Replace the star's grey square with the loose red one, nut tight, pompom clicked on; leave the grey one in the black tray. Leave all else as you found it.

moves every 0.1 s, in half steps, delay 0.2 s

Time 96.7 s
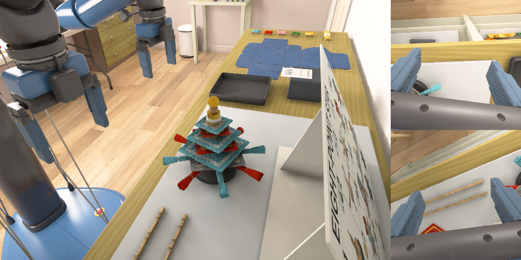C536 R449565330500600500554500584094e373525347 L471575422500600500554500584094e398539444

hold
R500484500499500497500
R500462500500500496500
R503450499498500486500
R507452499493500472500
R507470499492500470500
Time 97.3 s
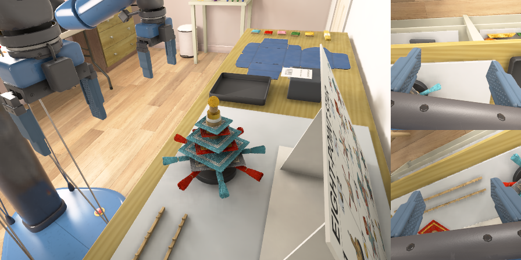C536 R449561330502600500554499584094e373525347 L471575422500600500554500584094e398539444

R505490498495500473500
R503502499497500483500
R503502499
R503500499499500497500
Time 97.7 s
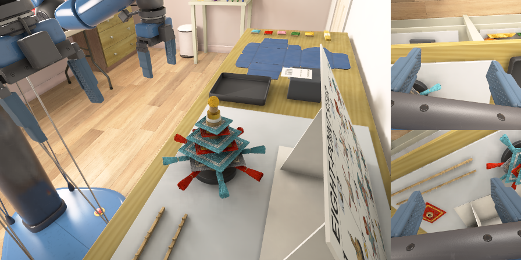C536 R451554330524597495553491584094e367529349 L471575422500600500554500584094e398539444

hold
hold
B502501502
B506504506
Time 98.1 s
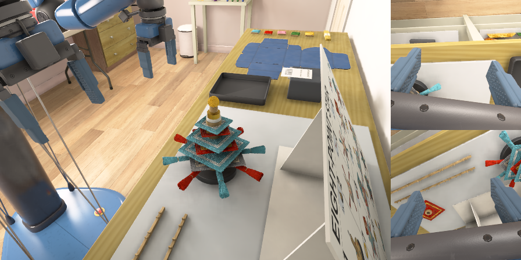C536 R451554330526596494553491584094e365530349 L471575422500600500554500584094e398539444

B512507512
B518511517
B523514522
B527517526
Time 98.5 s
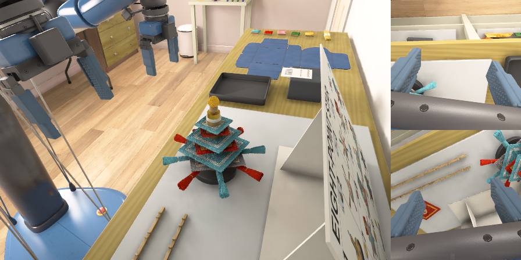C536 R456554333526596495551490586094e369530349 L474574425500600500552500585094e400539445

B530519530
B532520532
B532520532
B532520532
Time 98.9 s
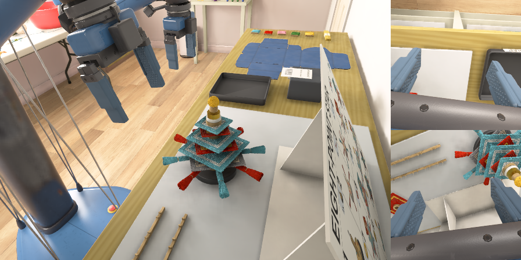C536 R479554343526597497544491590094e388530352 L489575437500600500545500589094e411539450

B531519531
B528518528
B524516525
B520513520
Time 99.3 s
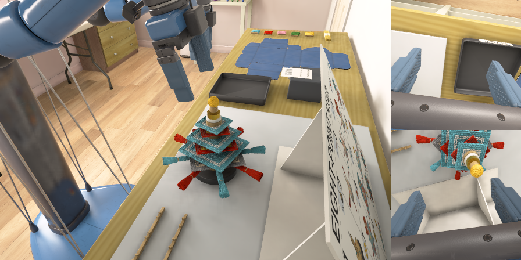C536 R502554357526597500535491593094e411530357 L502575452500600500536500593094e424539457

B516509515
B510505510
hold
hold
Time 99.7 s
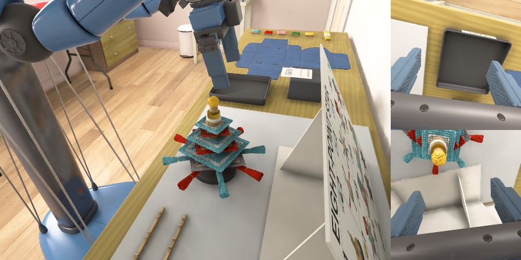C536 R515554367526597501529491595094e425530362 L510575462500600500531500595094e432539463

hold
hold
hold
hold
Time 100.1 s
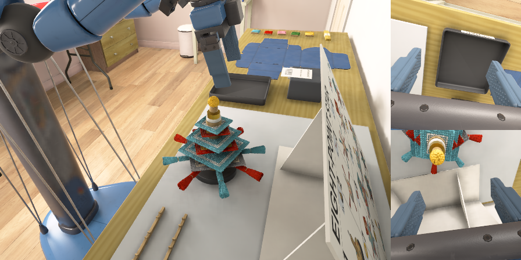C536 R514554367526596501529491595094e426530363 L509575461500600500530500595094e433539463

hold
hold
hold
hold
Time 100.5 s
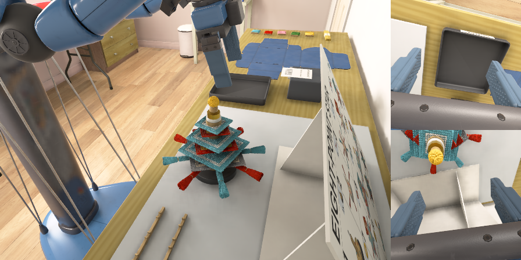C536 R515554368526597501529491595094e426530363 L510575462500600500530500595094e433539463

R498504499 L498504499
R500516500e500516500 L500516500e500516500
R502530501e502532501 L502530501e500532500
R502532501e502536501 L502532501e502538501
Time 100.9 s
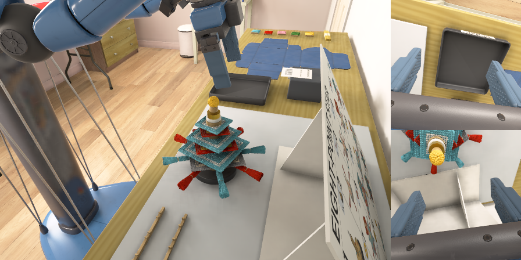C536 R515555367526596501529491595094e426530363 L509576462500600500530500595094e433539463

R500522500e502526501 L500522500e500526500
hold
hold
hold
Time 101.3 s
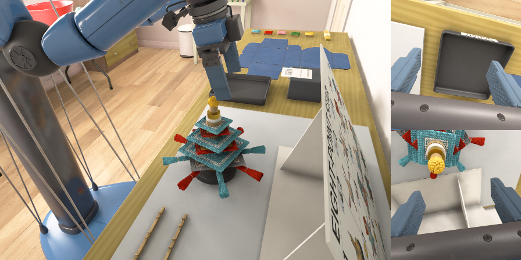C536 R515561367526597501529491595094e426537363 L510582462500600500530500595094e433546463

hold
hold
R496504476496506498460
R489508444493512497500
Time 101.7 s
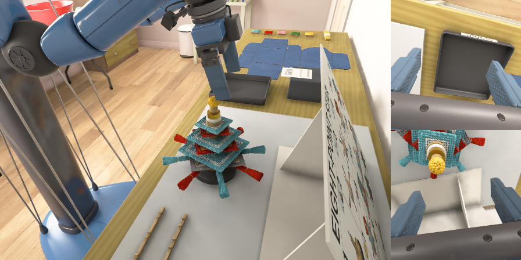C536 R515561367526596501529491595094e426537363 L509582462500600500530500595094e433546463

R482512412489518495500
R476514387486522493500
R471518374485526490500
R473520370485526490500
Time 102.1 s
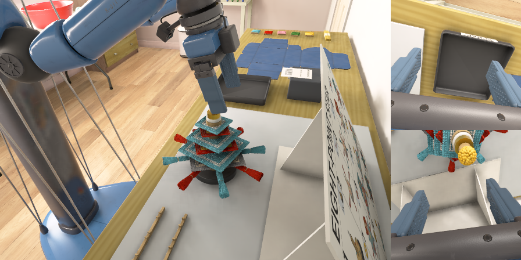C536 R512563353529596492539496592076e423539360 L510582462500600500530500595094e433546463

R473524370483526490500
R474528373484526488500
R474534373484526486500
R473538374484524486500
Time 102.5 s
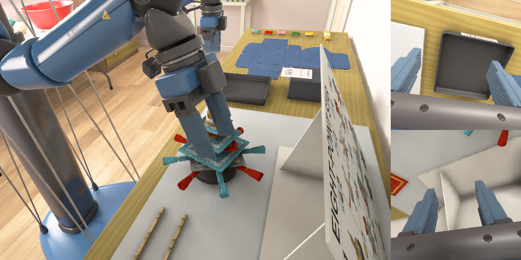C536 R507567328532592478554502584054e414542355 L510582462500600500530500595094e433546463

R472544376484524488500
R474548377484524488500 L500500500
R475552380484524486500
R476554382485522484500
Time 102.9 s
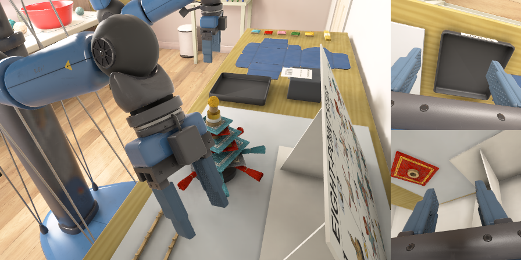C536 R500577296535584459571505571054e408543351 L510582462500600500530500595094e433546463

R477556385486520482500
R477558390488520483500
R486564409490516489500
R496568434493510492500
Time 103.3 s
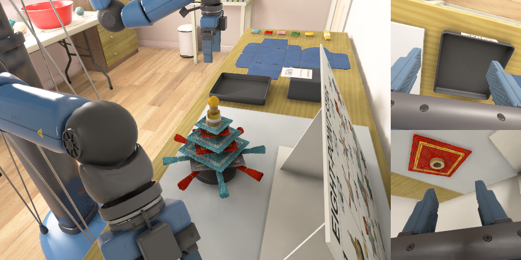C536 R495588274537577447581503559054e406543347 L510582462500600500530500595094e433546463

R504560458
R508546479499502497500
R505524494
R501506498
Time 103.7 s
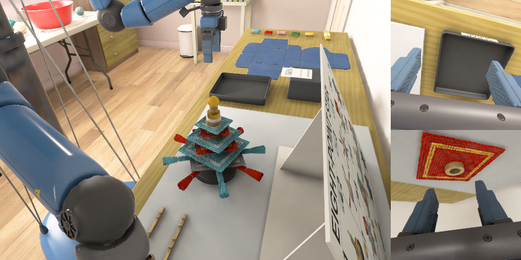C536 R494603257536571440585500552054e411541341 L510582462500600500530500595094e433546463

hold
hold
R507516490
R515530478
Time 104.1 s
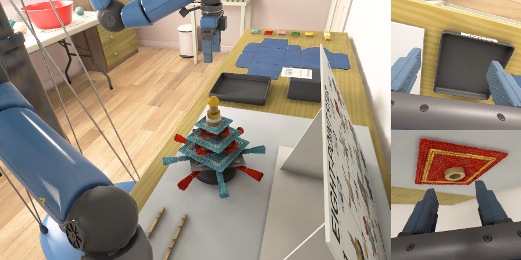C536 R494605257537571440586500552054e412540339 L510582462500600500530500595094e433546463

R516530475
R513524477
R511518481
R510512485
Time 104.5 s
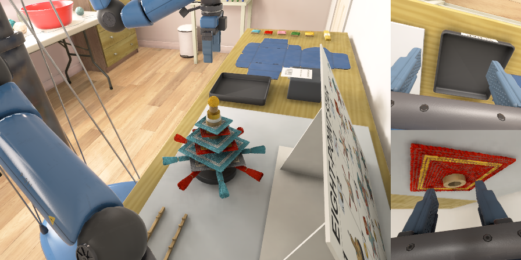C536 R497611252537571440586500552054e418536334 L510582462500600500530500595094e433546463

hold
R501500498
hold
R500500500498500499460
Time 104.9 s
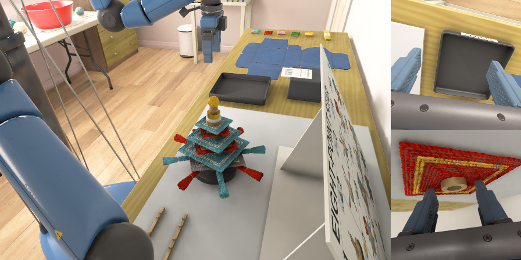C536 R498613249537571440586500552054e423532329 L510582462500600500530500595094e433546463

R500500500498500499460
R499500502500500500460
hold
R500500500500500500460
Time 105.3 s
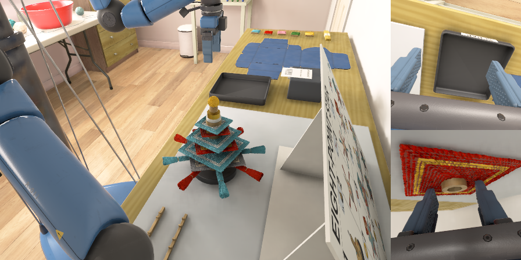C536 R498613249537570439586500552052e423532329 L510582462500600500530500595094e433546463

R500500500500500500467
hold
hold
hold
hold
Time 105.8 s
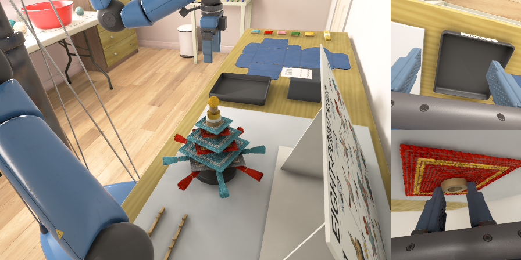C536 R498613250537571439586500552032e423532329 L510582462500600500530500595094e433546463

hold
R495474502
R485450504
R458444513
R433448526
R413450534
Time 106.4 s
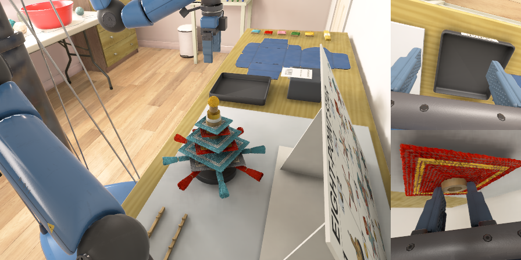C536 R497608250537571440586500552032e418536333 L510582462500600500530500595094e433546463

R401446542500498500500
R409444561501494503500
R444440586501488503500
R483440605503482504500
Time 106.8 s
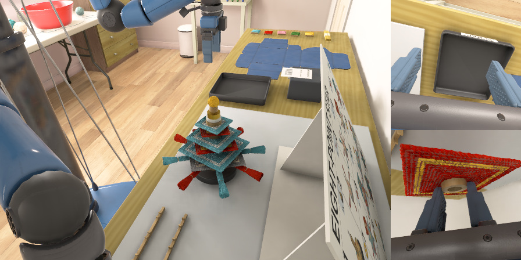C536 R482598256537571440585500552032e399545347 L510582462500600500530500595094e433546463

R523446615504476506500
R547452615504474506500
R556456615505472504500
R558456616505472503500
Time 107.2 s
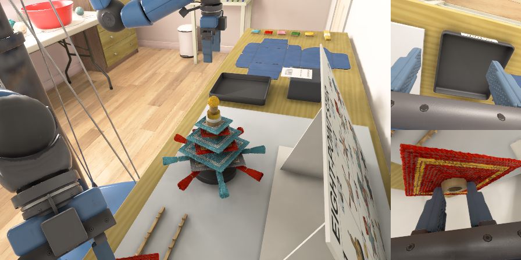C536 R474583279543573447577501563032e386547359 L509582462500600500530500595094e433546463

R557454618505472503500
R556454620504472502500
R559452619504472502500
R559452619504472502500
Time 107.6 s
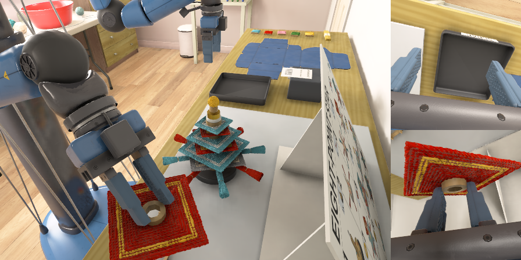C536 R486573305550576458563501578032e385547360 L510582462500600500530500595094e433546463

R559454619502472501500
R559454619503472499500
R559452619503472499500
R557452618501472498500
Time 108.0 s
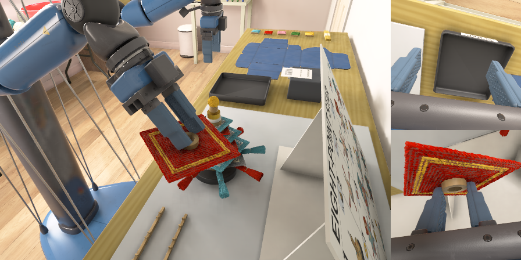C536 R498562331557577471545501589032e392547360 L510582462500600500530500595094e433546463

R558456620501472498500
R559468623502472496500
R558486625500470496500
R557512622500470496500
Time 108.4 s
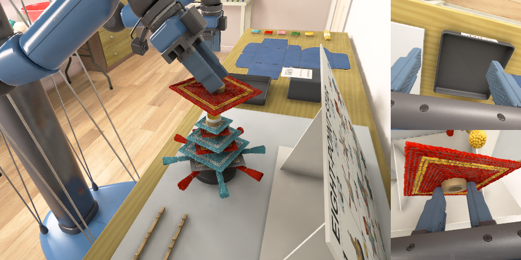C536 R511552357562577484525500597032e404545362 L510582462500600500530500595094e433546463

R554540614501474494500
R549568603501476494500
R541590590500478496500
R536604579502482496500
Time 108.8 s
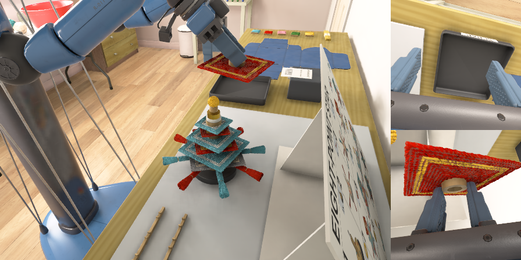C536 R523554384567574497505500600032e413542368 L510582462500600500530500595094e433546463

R533612571502484496500
R530612563500484496500
R525610554500486496500
R516610541502490496500
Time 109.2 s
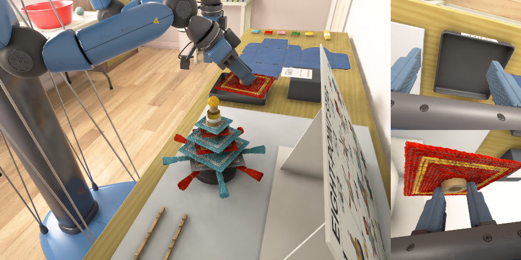C536 R532576402568573507490500600032e416541372 L510582462500600500530500595094e433546463

R508606521
R501592507
R499570502
R498550499
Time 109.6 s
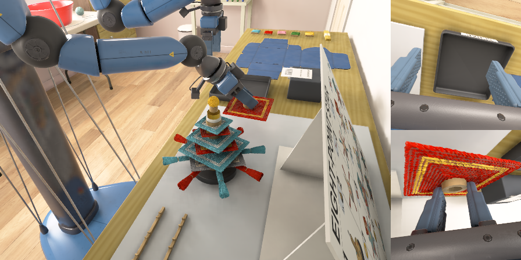C536 R536600411569571512483500598032e423537376 L510582462500600500530500595094e433546463

R499532497
R500518500
R500508500
R500502500
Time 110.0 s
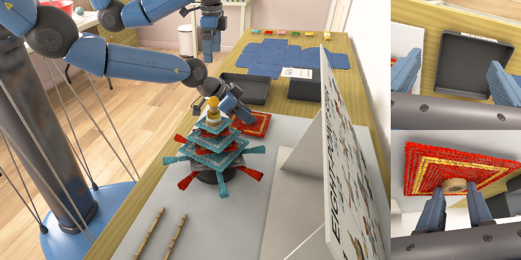C536 R536612411569571513483499599032e429534378 L510582462500600500530500595094e433546463

hold
hold
R500500500500500500522
hold
hold
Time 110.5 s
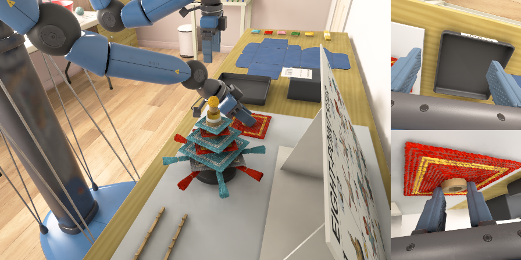C536 R536613411569571512483500599032e430533378 L510582462500600500530500595094e433546463

hold
hold
hold
hold
